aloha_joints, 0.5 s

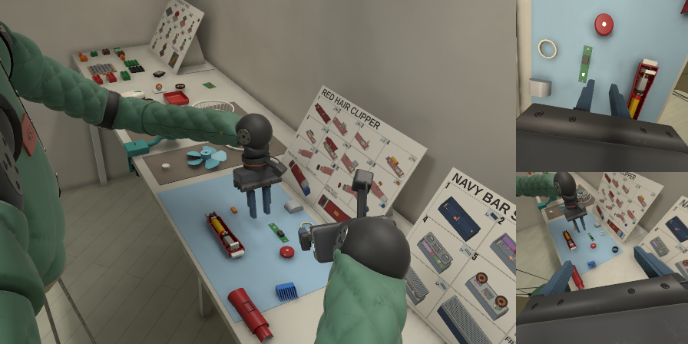R joints 9 70 -15 135 -89 44 -33, 578 -247 300, 38 76 -52, 92 -35 15, 110. L joints 37 42 -55 118 -120 90 -27, 620 122 67, 0 -21 -98, -100 -4 1, 28. Torso joints 758. Camera 189 -717 785, 38 75 -54, 90 -43 3
[0.640, 0.732, -0.959, 2.054, -2.094, 1.571, -0.474, 0.25, 0.151, 1.222, -0.266, 2.363, -1.556, 0.764, -0.576, 1.00, 0.758]

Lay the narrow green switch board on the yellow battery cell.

[0.634, 0.677, -0.929, 1.946, -2.069, 1.480, -0.562, 0.25, 0.149, 1.223, -0.265, 2.365, -1.556, 0.762, -0.575, 1.00, 0.758]
